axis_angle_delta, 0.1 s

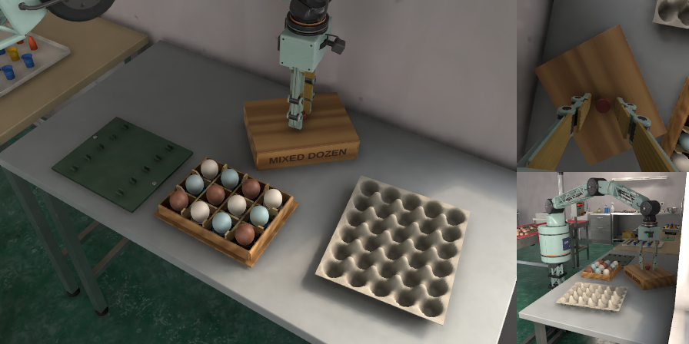R 1009 -482 82, 1 0 -100, -99 -14 -1, 52. Base. Camera 128 -903 876, 59 36 -72, 53 -85 1

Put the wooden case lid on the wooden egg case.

position: 0.0 0.0 0.0; rotation: 0.14 0.98 -0.11 0.1; gripper: 1.9
